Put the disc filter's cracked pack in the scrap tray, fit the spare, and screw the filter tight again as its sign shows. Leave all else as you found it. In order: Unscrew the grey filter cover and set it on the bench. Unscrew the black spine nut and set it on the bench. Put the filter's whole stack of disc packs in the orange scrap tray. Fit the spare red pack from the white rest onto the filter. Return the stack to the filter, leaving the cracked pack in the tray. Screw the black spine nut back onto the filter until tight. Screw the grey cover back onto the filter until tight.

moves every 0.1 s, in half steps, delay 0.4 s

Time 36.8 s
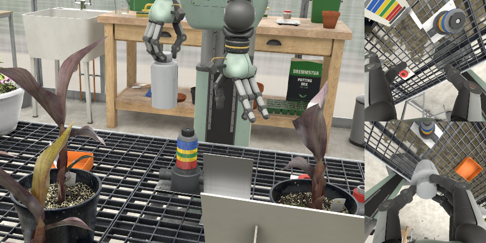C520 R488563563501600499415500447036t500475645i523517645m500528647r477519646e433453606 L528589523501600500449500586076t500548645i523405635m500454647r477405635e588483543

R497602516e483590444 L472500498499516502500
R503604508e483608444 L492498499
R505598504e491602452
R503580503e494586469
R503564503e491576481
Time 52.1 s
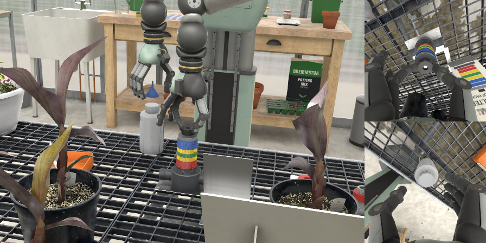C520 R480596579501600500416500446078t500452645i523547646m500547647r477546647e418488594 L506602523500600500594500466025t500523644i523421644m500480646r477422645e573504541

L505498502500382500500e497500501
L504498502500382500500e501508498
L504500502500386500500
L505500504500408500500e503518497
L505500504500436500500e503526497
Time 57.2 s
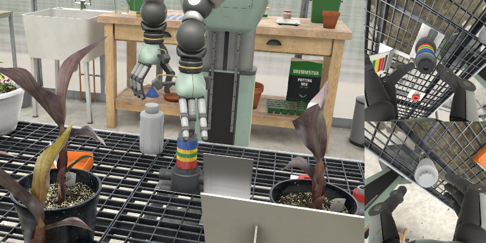C520 R480596579501600500416501446078t500452645i523547646m500547647r477546647e418488594 L506602523500600500502500600043t500531645i523397629m500471646r477400631e559479552

L503500503
Lt500498500m500502500r500498498
Lt500494500m500506500
L502498501500498500500t500491500m500509500
Lt500489500m500511500
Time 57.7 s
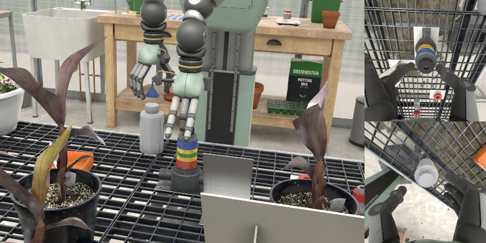C520 R480595579501600500416501446078t500452645i523547646m500547647r477546647e418488594 L506602523500600500526500597042t500531645i523397629m500471646r477400631e556477554

Lt500499500m500502500
L502498501499498502500t500496499i500502502m500506498r500498498
L502500501499492502500t500491496i500505504m500514494r500501501
L503500503500480500500t500486495i500506505m500520492r500504504
L503498503500460500500i500506505r500506505
L501498503500432500500t500485495i500506505m500521492r500506505e527530475
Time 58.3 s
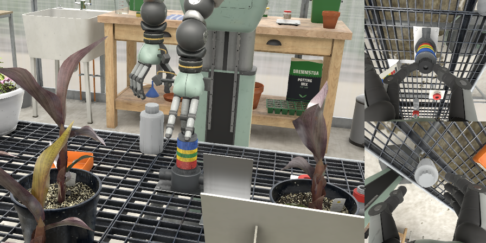C520 R480595579501600500416500446078t500452645i523547646m500547647r477546647e418488594 L506602523500600500525500597029t500525645i523397629m500479647r477400632e557477554

L501498503500408500500t500489497i500506505m500515495r500507505e534544467
L501498503500394500500t500489497i500507505m500516494r500505503e541558463
L501498503500386500500t500487496m500519493e539562467
L502500501500384500500t500486496m500521492
L501500503500382500500i500502501
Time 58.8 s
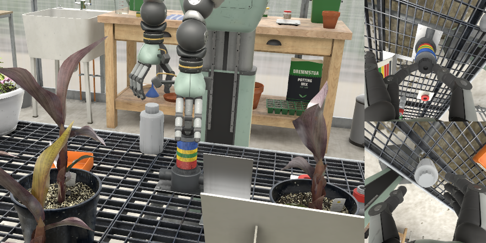C520 R480595579501600500416500446078t500452645i523547646m500547647r477546647e418488594 L506602523500600500476500597026t500523644i523406637m500480646r477409639e562482549

L501498503499382502500t500486495i500502501
L502500501499382502500i500503501
L500500500500386500500i500504502
L500498500500386500500i500504502e504524495
L502500501499384502500i500505503
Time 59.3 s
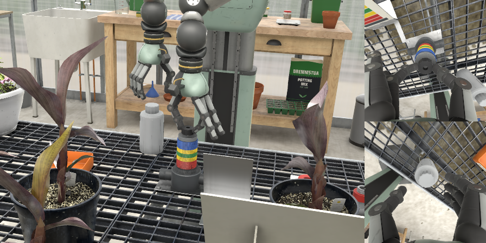C520 R480595579501600500416500446078t500452645i523547646m500547647r477546647e418488594 L506602523500600500403500523025t500523644i523412641m500480646r477416643e570495543

L502500501499384502500
L502500501500384500500e503520497
L502500501500384500500e498512499
L500498500500382500500e496504500
L502500501499384502500e500504500
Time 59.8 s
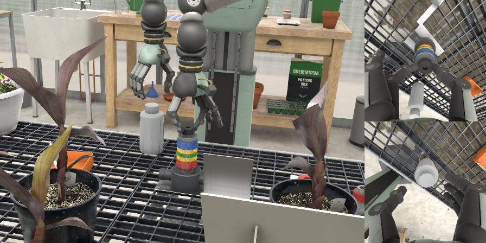C520 R480595579501600500416500446078t500452645i523547646m500547647r477546647e418488594 L506602523500600500427500432025t500522644i523418643m500480646r477416643e573503541

L502500501499380502500e500502500
L503498499500382500500e497498501
L503500499500380500500e496504500
L502500501500384500500e498506499
L502500501499382502500e497496501
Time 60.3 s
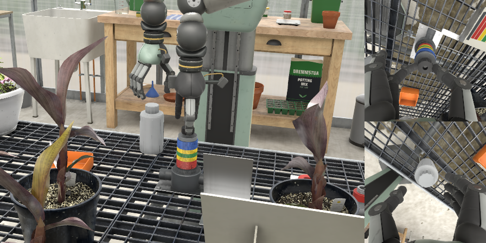C520 R480596579501600500416500446078t500452645i523547646m500547647r477546647e418488594 L506602523500600500527500404025t500522644i523420645m500480646r477416643e573504541

L504500502500380500500e497498501
L504500502500382500500e497502501
L502500501500382500500e497500501
L504498502500382500500e497502501
L504498502500384500500e496504500
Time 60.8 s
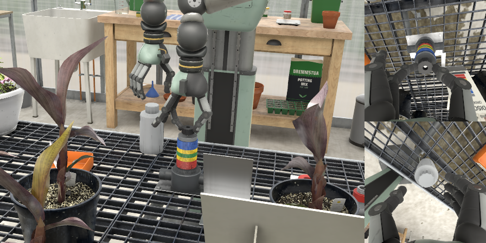C520 R481596579501600500416500446078t500452645i523547646m500547647r477546647e418488594 L506601523499600500598501482025t500522644i523420645m500480646r477416643e573504541

L504500502500380500500e496508500
L504500502500388500500
L503500503500416500500
L501500503500438500500
L501500503500456500500e503560499
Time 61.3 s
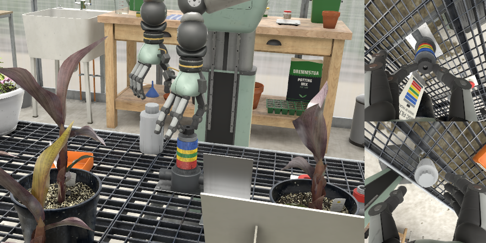C520 R480595579501600500416501446078t500452645i523547646m500547647r477546647e418487594 L506601523500600500560500580025t500523644i523420645m500480646r477416643e573504541

L502500501500474500500e506566501
hold
L502500501500498500500
hold
hold
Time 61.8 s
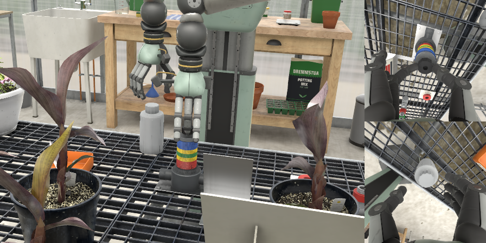C520 R480596579501600500416500446078t500452645i523547646m500547647r477546647e418488594 L506601523500600500499500600025t500523644i523420645m500480646r477416643e575515541

L502500501500502500500t500489497m500517494r500495497
Lt500496499m500507498r500498499
L502500501500502500500t500501500m500500501r500501500e495492502
L502500501500506500500m500499500r500502501e497486501
L502500501500518500500e497484503
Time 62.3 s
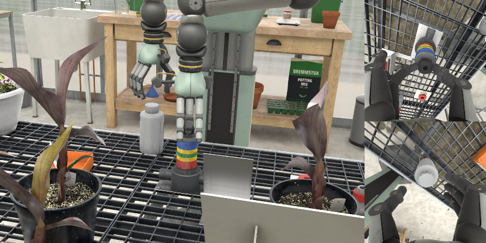C520 R480595579501600500416500446078t500452645i523547646m500547647r477546647e418488594 L506601523500600500497500600025t500523644i523420645m500480646r477415642e575516541

L503500503500532500500t500500499m500499500
L502496501499558502500t500502500i500496498m500497500r500496498e498480499
L504500502500586500500t500506500i500491495m500494500r500493496
L502494501500606500500i500485491m500494500r500489493
L501496503500612500500i500486490r500490492
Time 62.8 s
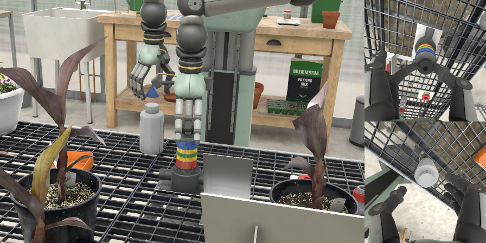C520 R480595579501600500416500446078t500452645i523547646m500547647r477546647e418487594 L506601523500600500510500599029t500525645i523420645m500478646r477416643e574513541

L501498503500618500500i500488491r500494495e492470503
L501498503500618500500t500501500i500492493r500492493
L502498501500618500500r500493495
L504498502500616500500i500498498e491472505
L504498502500618500500i500498498
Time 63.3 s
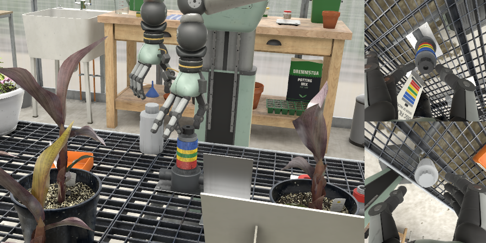C520 R480596579501600500416500446078t500452645i523547646m500547647r477546647e418488594 L506602523500600500592500538041t500531644i523401633m500472646r477404634e573506541

L502498501500616500500
L502498501500620500500r500498498e482468510
L502498501500618500500i500497498r500498498
L501498503500616500500
L503498503500618500500i500496496e481468513
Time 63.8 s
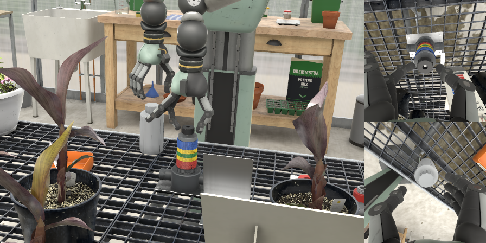C520 R480595579501600500416500446078t500452645i523547646m500547647r477546647e418488594 L506602523500600500583500444042t500531644i523402633m500472646r477399631e571498542

L504496502499618502500i500497497r500497497
L502496501499618502500
L502498501498616499500
L502498501498618499500e471470520
L501498503500614500500e481482513
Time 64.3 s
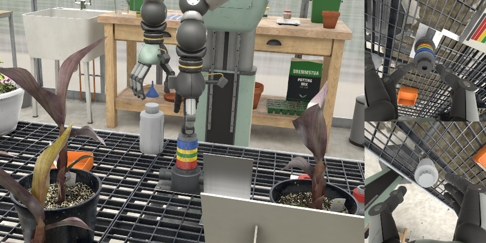C520 R480595579501600500416501446078t500452645i523547646m500547647r477546647e418488594 L506601523500600501485501401042t500531644i523399630m500472646r477399631e567488546

L501498503500614500500e494496504
L504500502500610500500e500504500
L504498502500612500500e501506498
L504498502500614500500e501506498
L502498501500614500500e501504498
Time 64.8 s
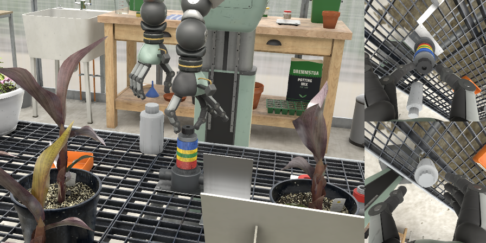C520 R480595579501600500416501446078t500452645i523547646m500547647r477546647e418488594 L506602523500600500403500476042t500531644i523398629m500472646r477399631e562482549

L502498501500612500500e498504499
L502498501499612502500e496502500
L502498501499614502500
L503498503498616499500
L503498503498606499500e482490511
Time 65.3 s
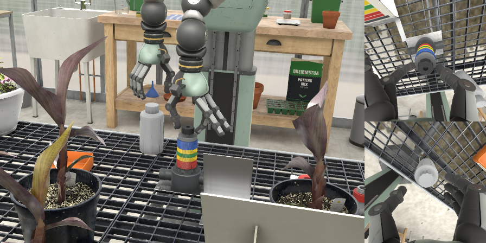C520 R480595579501600500416500446078t500452645i523547646m500547647r477546647e418488594 L506601523500600501425500566042t500531644i523398629m500472646r477399631e562483549

L501496503500592500500
L500498504500564500500e477486518
L500498504499526502500
hold
L504498502
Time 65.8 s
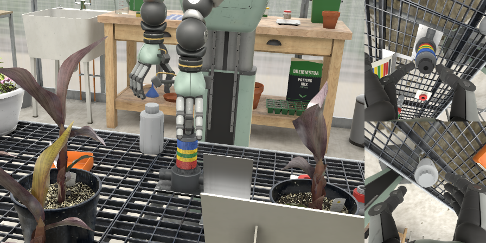C520 R480595579501600500416500446078t500452645i523547646m500547647r477546647e418488594 L506601523500600500515500599042t500531644i523398629m500472646r477399631e558479552

hold
hold
Lt500499500m500502500r500498498
Lt500495500m500505500
L504498502t500492500m500508500
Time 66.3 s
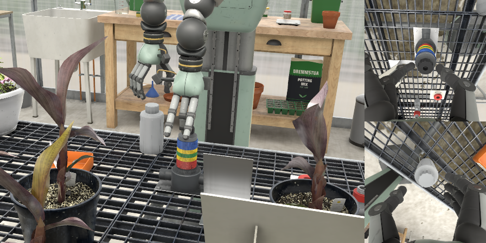C520 R480595579501600500416500446078t500452645i523547646m500547647r477546647e418488594 L506601523499600500526500596042t500531644i523398629m500472646r477399631e557477554

L504498500500498500500t500489500m500510500
Lm500503500
L503500499500496500500t500497499i500501501m500506498r500498498
L503500499500486500500t500493497i500505504m500514495r500501501
L503500499500470500500t500487495i500506505m500522491r500504504
L502500501500442500500i500506505m500520492r500506505e521526479
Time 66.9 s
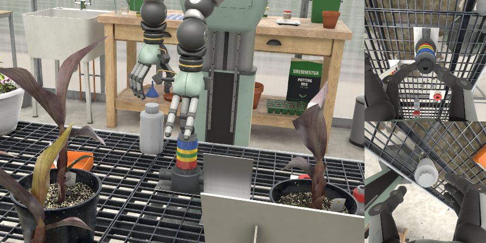C520 R480595579501600500416500446078t500452645i523547646m500547647r477546647e418488594 L506601523499600500526500597028t500524645i523398629m500479647r477400631e557477554

L502498501500414500500t500485495i500506505m500521492r500507505
L502500501500396500500i500507505r500506505e537550466
L501500503500388500500i500507505r500505503e541566463
L501500503500384500500i500507504r500505503
L501500503500380500500i500507504r500505503
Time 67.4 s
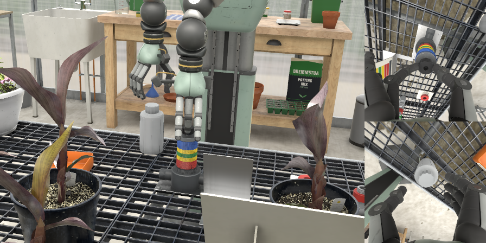C520 R480595579501600500416500446078t500452645i523547646m500547647r477546647e418488594 L506601523500600500473500596025t500524644i523406636m500481646r477407637e561481550

L501500503500384500500i500507504r500506503
L499500502499386502500i500507504r500505503
L499500502499384502500
L500500500502388501500i500504502r500504502
L500500500502386501500r500502501e504524495
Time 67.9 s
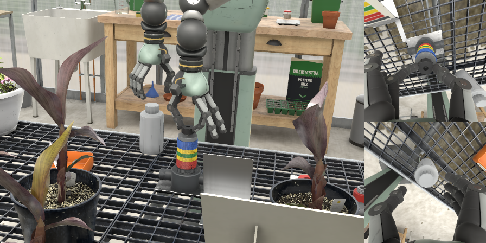C520 R480595579501600500416500446078t500452645i523547646m500547647r477546647e418488594 L506601523500600500402500520025t500523644i523416642m500481646r477416642e569494544

L500500500500382500500
L500500500498382499500i500502500r500502500
L500500500499384502500e498518499
L500500500499380502500e503510499
L501500498499380502500r500502501e500504500
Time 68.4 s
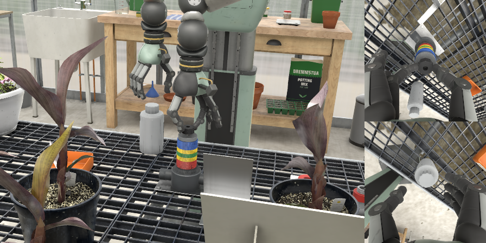C520 R480595579501600500416500446078t500452645i523547646m500547647r477546647e418488594 L506601523500600501429501430025t500522644i523421645m500480646r477419644e572501542

L501500498500382500500e496502500
L501500498500382500500e493498501
L501500498498380499500e497500501
L501500498498382499500e497500501
L501500498500382500500e497500501
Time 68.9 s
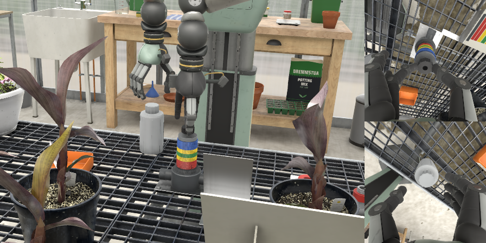C520 R480595579501600500416500446078t500452645i523547646m500547647r477546647e418487594 L506601523500600501530501404025t500522644i523423645m500480646r477422645e573504541

L503500499499380502500e500500500
L503500499497380501500e500502500
L503500499500382500500e496504500
L503500499500382500500e490500502
L503498499500382500500e495496502
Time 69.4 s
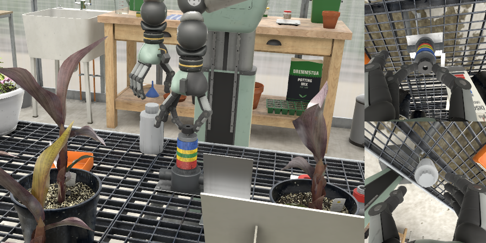C520 R480595579501600500416500446078t500452645i523547646m500547647r477546647e418488594 L506601523500600501599501484025t500522644i523423645m500480646r477423645e573503541

L503498499500380500500e497500501
L503496499500386500500
L502496501500412500500
L504498502500442500500
L504498502498458499500
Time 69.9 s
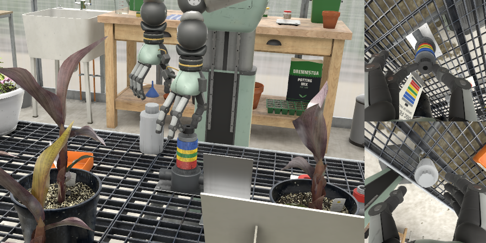C520 R480595579501600500416501446078t500452645i523547646m500547647r477546647e418488594 L506601523500600501549500587025t500522644i523423645m500480646r477423645e573503541

Re501502498 L499498502498462499500e501546498
L501498503500474500500e501560498
L504500502502488501500
hold
hold
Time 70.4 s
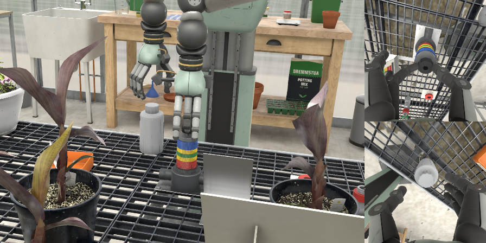C520 R480595579501600500416500446078t500452645i523547646m500547647r477546647e418488594 L506600523500600500503500600025t500522644i523423645m500480646r477423645e574510541

L504498502
hold
L503496503500502500500
L503484503500506500500
L507472508498510499500e503472499
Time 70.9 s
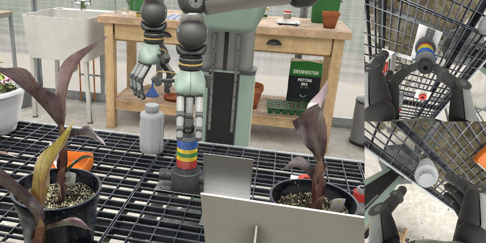C520 R480595579501600500416500446078t500452645i523547646m500547647r477546647e418488594 L506600523500600501498499600025t500523644i523423645m500480646r477423645e575514541

L522472519498514499500e520460496
L537478534500518500500e541468492
L556488551501524503500e562468493
L572496563502530501500e565460496
L579498568500534500500e563448502
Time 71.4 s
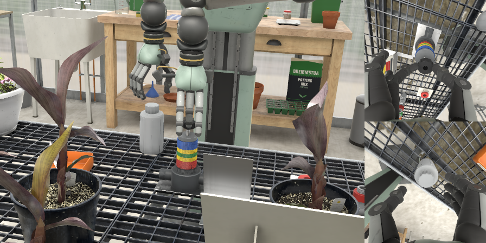C520 R480595579501600500416501446078t500452645i523547646m500547647r477546647e418488594 L508596524500600500505500600025t500522644i523423645m500480646r477423645e577509540

R503496499500502500500 L578500570500534500500e564456505
R505494494500504500500 L579504573503534499500e564482505
R511490481500508500500 L575508571503534499500e562500504
R520492461500514500500 L573524568502534501500e555512505
R528496442499520502500 L569542562502530501500
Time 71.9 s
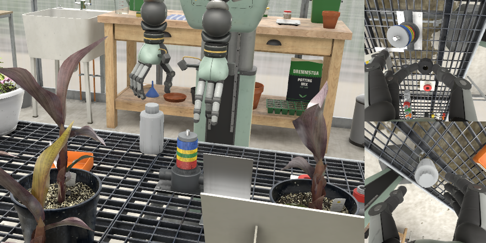C520 R481595579501600500415501447078t500452645i523547646m500547647r477546647e418488594 L526595541500600499532501595025t500522644i523423645m500480646r477423645e595498540

R536498424499526502500 L558562552500520500500
R541498413500530500500 L546578540501510498500
R543498410500532500500 L530590527
R543498405500532500500 L517598516
R543500405498532499500e566506460 L507598510
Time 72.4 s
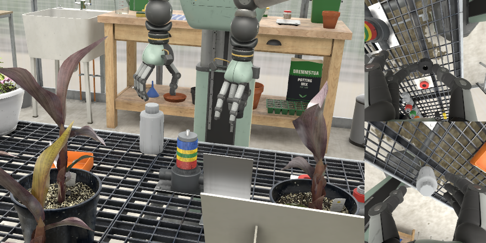C520 R487594566500600500408500461078t500452645i523547646m500547647r477546647e425487587 L545604557499600500557501582025t500522644i523423645m500480646r477423645e609502541

R545498406497532501500e570508461 L503594503
R545498406497532501500 L501578503
R541502413498528499500 L501558503497500501500
R534512423498524499500 L501540503
R525526445497516501500 L499522502
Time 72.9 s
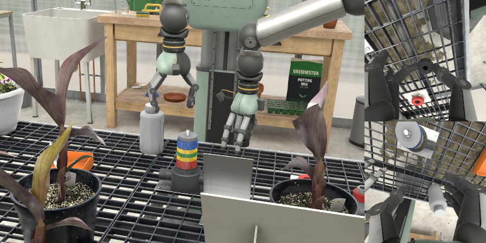C520 R499594540500600500400500490078t500452645i523547646m500547647r477546647e442489576 L549630561500600501558499581025t500522644i523423645m500480646r477423645e609521541

R514546469497508501500
R506560487 L499500502
R502574496
R499580502
R498576504
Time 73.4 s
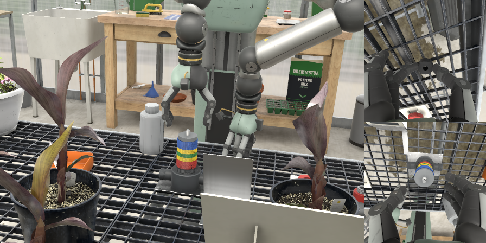C520 R507600522500600500400500509078t500452645i523547646m500547647r477546647e458497569 L549640561500600500558500581025t500523644i523423645m500480646r477423645e608528542

R498566504
R499548502
R498532504500500500500
R501512503
hold
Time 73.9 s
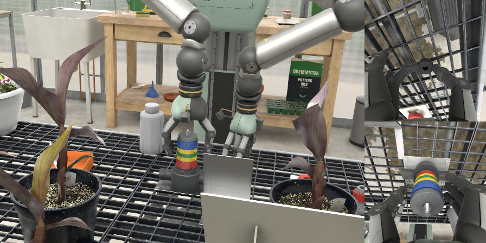C520 R508620521500600500400500509078t500452645i523547646m500547647r477546647e462510567 L549640561500600500558500581025t500523644i523423645m500480646r477423645e608528542

hold
hold
hold
R497498501
R495498502
hold
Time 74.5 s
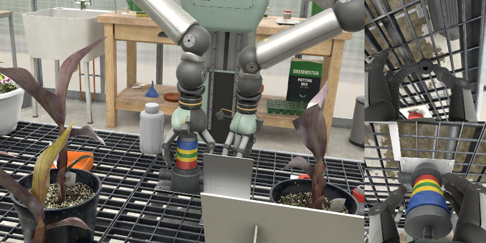C520 R508625521500600500400500509078t500452645i523547646m500547647r477546647e463513567 L549640561500600500558500581025t500523644i523423645m500480646r477423645e608528542

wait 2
Lt500487496m500516495
Lt500499501i500501500m500507499
Lt500521506i500502501m500483505r500502500
Lt500543503i500503501m500461504r500503501
Lt500547499i500502502m500458502
Lt500537496m500467499
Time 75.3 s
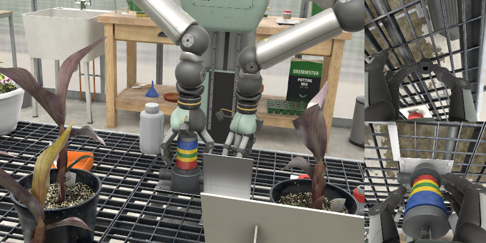C520 R507624521500600500400500509078t500452645i523547646m500547647r477546647e462513567 L549640561500600500558500581026t500523645i523423645m500480646r477423645e608528542

Lt500519496i500501501m500481497
Lt500509497m500483494
Lt500506498m500487496
Rt500502500i500497500m500498500r500498500 L499494502t500501499i500503500m500496498r500503501
R499498508t500505500i500494500m500494500r500494500 L497480501t500496499i500506500m500506500r500507500
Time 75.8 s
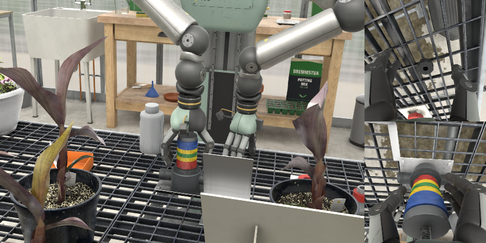C520 R507625521500600500400500509078t500452645i523547646m500547647r477546647e462513567 L549640561500600500558500581117t500571647i523425647m500436650r477426646e608528542

R498498510t500509500i500490500m500491500r500491500 L500464500500502500500t500491499i500509499m500511500r500510500
R497498507t500510500i500489500m500489500r500489500 L503446499t500490500i500510500m500511500r500511500
Rt500510500i500489500m500489500r500489500 L509440495t500490500i500510500m500510500r500510500
Rt500510500i500489500m500489500r500488500 L524448480500502500500t500492500i500510500m500510500r500510500
Rt500511500i500489500m500488500r500488500 L545462463t500494500i500511500m500511500r500511500
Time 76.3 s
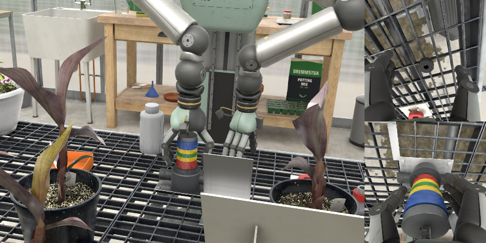C520 R507625522500600500400500509069t500456645i523541646m500542647r477542647e462513567 L549636561500600500559500581119t500569645i523433647m500433647r477433647e609526542

Rt500505500i500495500m500499500r500495500 L563480447501502498500t500494499i500511500m500511500r500511500e567468517
Rt500499499i500495500r500495500 L576492438501502498500t500493499i500510500m500510500r500510500e574476525
Rt500506499i500499500m500495499r500498500 L580498435500502500500t500492499i500504500m500504500r500505500e576482530
R499496502t500512497i500496499m500491498r500496499 L578500434500502500500t500492500i500504500m500503500r500504500e567486530
R498484504t500519495i500494498m500488497r500494497 L577500436500502500500t500499500i500501500m500501500r500501500e555488529
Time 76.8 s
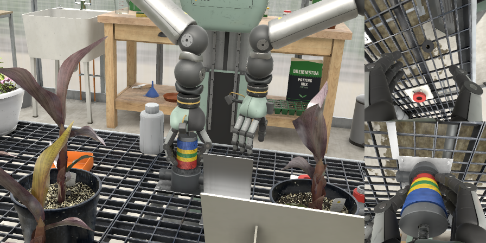C520 R507624522500600500400500509049t500466646i523526646m500532647r477526647e461513567 L559625553500600500560500580091t500558646i523449647m500450647r477449647e621516544

R498468504i500493498r500494498 L575498435500502500500t500497501i500504500m500504500r500504500
R498450504i500492498m500486497r500495499 L567500444498502499500t500499500i500501500m500501500r500501500
R497436501r500497499 L555504457498502499500t500496500i500501500
R497426503 L535514472t500496500i500501500m500501500r500501500
R498424504r500497499 L517518488t500490500i500505500m500505500r500504500
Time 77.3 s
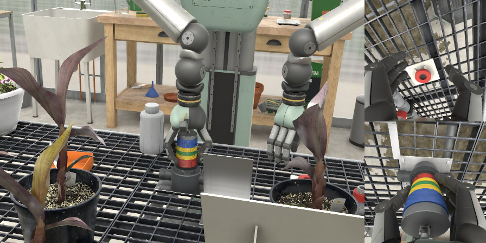C520 R507620523500600500400500509047t500468645i523525646m500533647r477521645e460511567 L582625533499600501562500579077t500551645i523456647m500456647r477456647e639512552

R497430501 L503510497t500498500i500500499m500500499r500499500
R494444504 L499502502t500499500i500499500m500498500
R487456505 Lm500497500
R473468507 Lr500499500
R452482514
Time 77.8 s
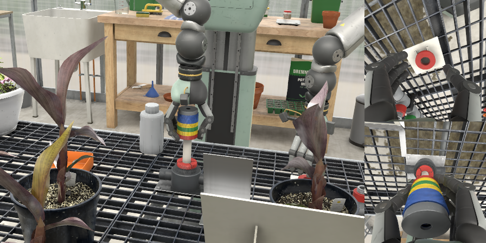C520 R507603522500600500400500509047t500468645i523525646m500533647r477521645e457499569 L589628528499600501562500578068t500544645i523458647m500459647r477458647e643513555

R431490517
R410496519
R398498522
R391498523e430488539
R391498523
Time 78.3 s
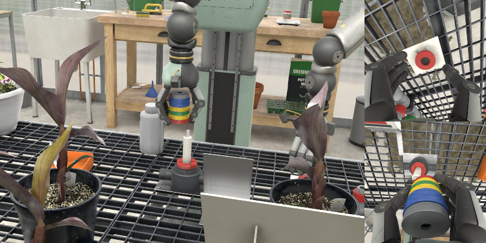C520 R497596524500600500400500509047t500468645i523525646m500533647r477521645e448494573 L589629528499600500562500578071t500545645i523456647m500456647r477456647e643513555

R393498524
R393500524 L499498502
R392502521
R392508521
R395514523e452518542
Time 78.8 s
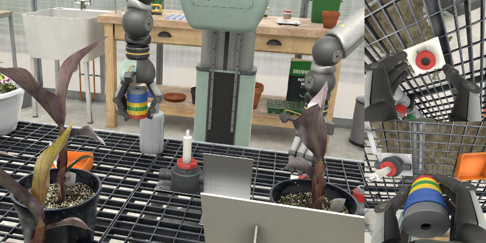C520 R468596530500600500400500509047t500468645i523525646m500533647r477521645e428491584 L589628528499600500562500578071t500545645i523456647m500456647r477456647e643513555

R395524523e456528539
R403538520e467532529
R415552519
R436566515
R458572510
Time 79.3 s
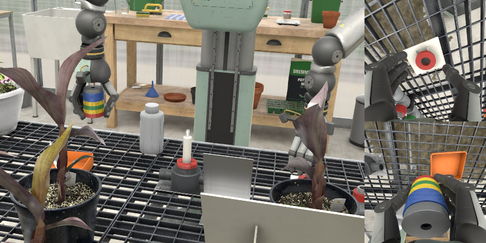C520 R436601536500600500400500509047t500468645i523525646m500533647r477521645e413495597 L588628528500600500562500578071t500545645i523456647m500456647r477456647e643513555

R480572506
R494560504
R501544503t500516496i500491497r500497500
R501526503
R501510503
